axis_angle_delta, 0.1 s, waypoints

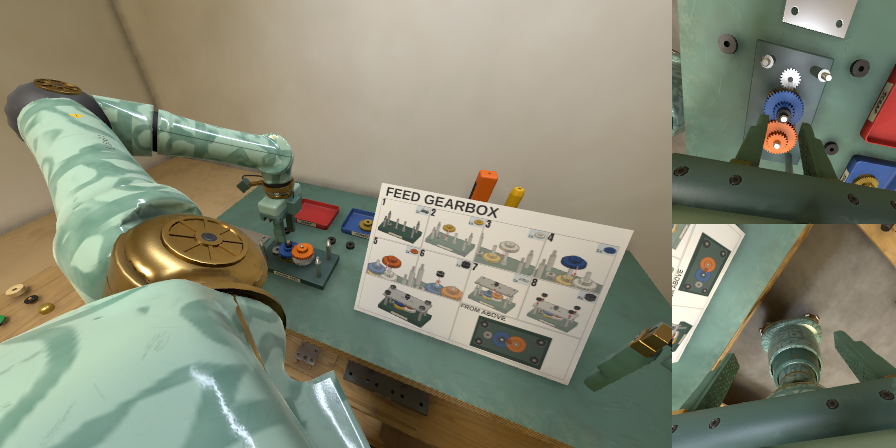R 410 -26 249, 0 0 -100, 0 -100 0, 110. L 243 558 111, 0 0 -100, 77 64 0, 35. Base. Head 62 39. Camera 131 76 524, 37 69 -63, 88 -47 0

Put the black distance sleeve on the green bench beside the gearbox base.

right position: 0.0 0.0 0.0
left position: 0.0 0.0 -2.0; rotation: 0.05 0.05 1.00 0.8
base: 0.1 0.0 0.0
head: -0.4 0.1
